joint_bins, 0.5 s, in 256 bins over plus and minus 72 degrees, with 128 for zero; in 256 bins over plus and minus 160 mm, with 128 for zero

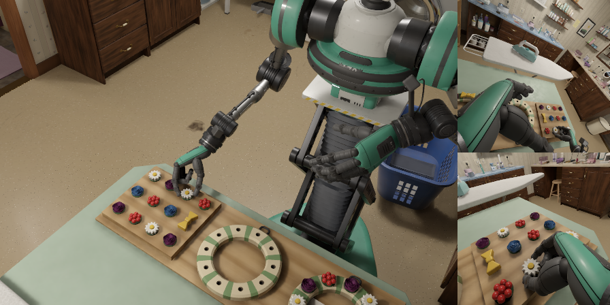R joints -16 14 2 117 -7 -47 83, 469 -284 42, 58 37 -73, 55 -84 1, 19, tips 15 23 125, 15 71 126, 6 43 74, -10 40 66, -22 39 60. L joints 27 45 -10 132 71 -65 77, 432 76 375, -2 -90 -44, -99 -3 12, 96, tips 15 12 123, 21 -106 124, 4 -106 125, -13 -107 122, -28 -104 102. Torso joints 330. Camera 1141 282 1021, -61 -39 -69, -54 84 1

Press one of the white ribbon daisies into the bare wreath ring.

128 128 128 128 128 128 128 0 129 141 125 130 116 125 128 128 124 128 128 124 129 128 125 128 128 128 128 128 128 128 255 128 128 128 128 128 128 128 128 128 128 128 128 128 128 128 128
